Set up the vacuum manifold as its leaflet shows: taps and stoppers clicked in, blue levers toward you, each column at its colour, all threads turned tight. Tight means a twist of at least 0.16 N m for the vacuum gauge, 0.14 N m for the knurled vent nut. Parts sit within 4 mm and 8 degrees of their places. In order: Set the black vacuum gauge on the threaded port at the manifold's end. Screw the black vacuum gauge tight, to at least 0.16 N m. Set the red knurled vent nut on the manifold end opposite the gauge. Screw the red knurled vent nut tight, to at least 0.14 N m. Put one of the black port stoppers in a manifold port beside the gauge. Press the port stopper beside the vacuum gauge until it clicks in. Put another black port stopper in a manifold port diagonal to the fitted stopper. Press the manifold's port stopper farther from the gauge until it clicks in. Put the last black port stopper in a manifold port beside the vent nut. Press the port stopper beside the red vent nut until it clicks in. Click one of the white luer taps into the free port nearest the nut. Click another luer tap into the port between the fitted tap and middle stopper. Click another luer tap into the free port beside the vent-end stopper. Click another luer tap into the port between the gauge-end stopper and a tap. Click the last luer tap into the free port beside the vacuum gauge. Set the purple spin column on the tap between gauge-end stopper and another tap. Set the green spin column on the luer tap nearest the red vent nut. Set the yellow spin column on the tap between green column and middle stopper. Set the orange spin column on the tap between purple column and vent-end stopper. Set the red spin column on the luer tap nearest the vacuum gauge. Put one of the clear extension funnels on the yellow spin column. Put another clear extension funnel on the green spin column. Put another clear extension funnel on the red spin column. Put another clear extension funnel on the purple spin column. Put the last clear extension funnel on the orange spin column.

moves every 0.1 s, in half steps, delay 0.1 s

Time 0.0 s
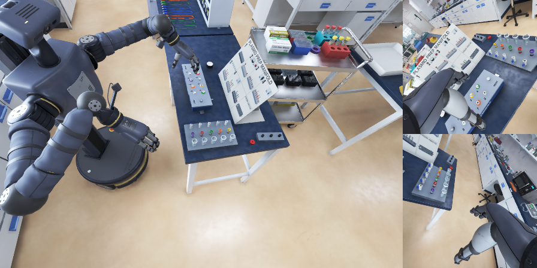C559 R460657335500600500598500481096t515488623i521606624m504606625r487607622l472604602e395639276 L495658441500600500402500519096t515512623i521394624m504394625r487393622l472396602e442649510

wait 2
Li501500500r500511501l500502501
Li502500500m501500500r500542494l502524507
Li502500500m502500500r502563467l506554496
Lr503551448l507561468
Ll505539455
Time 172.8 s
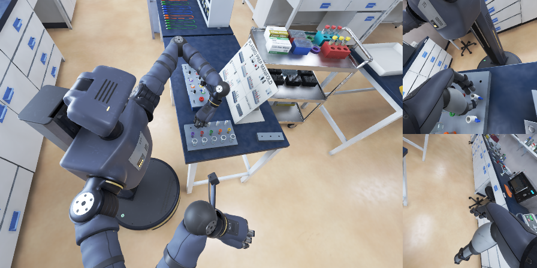C559 R539657261500600500599500483096t515488623i521606624m504606625r487607622l472604602e475639202 L519701388500600500569500572015t515467625i524438625m506438625r490459566l479461560e487640459

L500508500t500494500i500505500m500505500
Lt500496500i500505500m500505500
Lt501496498i499501499m500501499
Lt501491497i499503499m499503498r500500498l500499498
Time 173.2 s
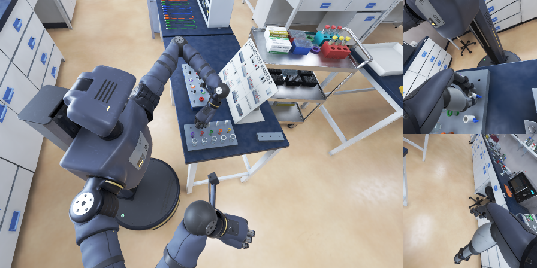C559 R539656261500600500599500483096t515488623i521606624m504606625r487607622l472604602e475639202 L519703387500600500569500572006t515464626i525443626m507443626r490459566l479461560e487640459

Lt502485495i498505498m499505497r500500497l501500497
Lt501485495i498507498m499507497l501500497
Li498508497r500500497l501499497
L500498500m500507497r500500497l501500497
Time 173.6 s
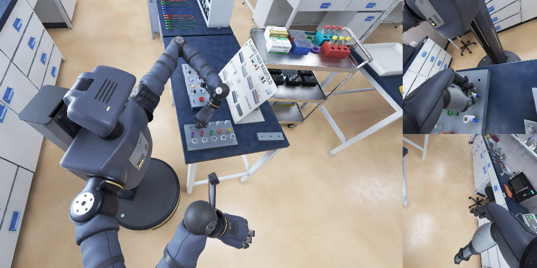C559 R539657262500600500599500483096t515488623i521606624m504606625r487607622l472604602e475639202 L519703387500600500569500572004t515461624i524442626m506443625r490460564l479461557e487640459

L500488500r500500497l500500498
L500474503500498500500t501486495r500500497l500500498
L499454516500490500500
L500436533500478500500r500499497l500499498
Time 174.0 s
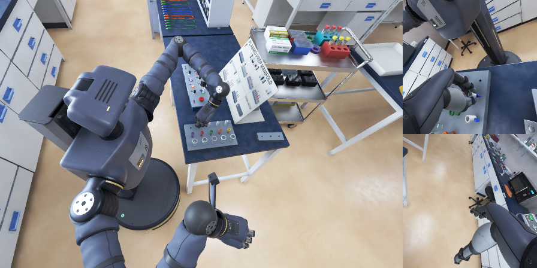C559 R539657261500600500599500483096t515488623i521606624m504606625r487607622l472604602e475639202 L520700388500600500569500573004t515461624i524443626m506443625r490460560l479461554e486640459

L502434562500460500500
L503440586500446500500
L503452602501436502500r499499498l500499499
L502462607501432502500e434610503
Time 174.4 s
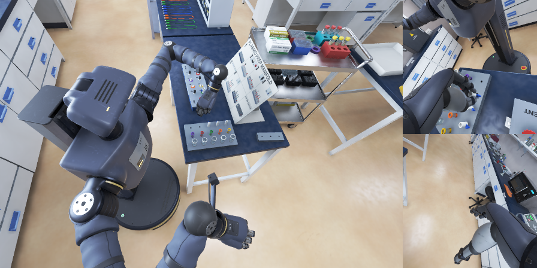C559 R539656262500600500599500483096t515488623i521606624m504606625r487607622l472604602e475639202 L520686402501600499542501591003t515461624i524443626m506443625r490459558l479460552e469661465

L503470609501430502500
L501476610503428500500
L501482613503426500500e459556489
L502488614501426502500e452528494
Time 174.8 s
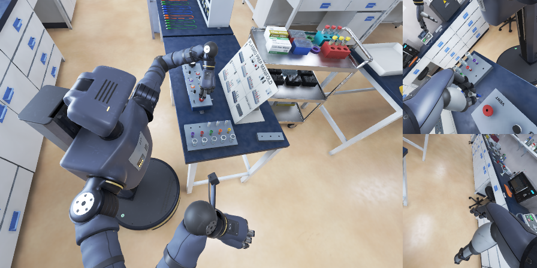C559 R539657261500600500599500483096t515488623i521606624m504606625r487607622l472604602e475639202 L520680423501600499497501600003t515461624i524443626m506443625r490458556l478459551e460675464

L502498614501426502500e446506499
L503508612504428502500e442496500
L503522596503436500500t500486495r500499499l500499499e449504496
L504532578503450500500e461514492
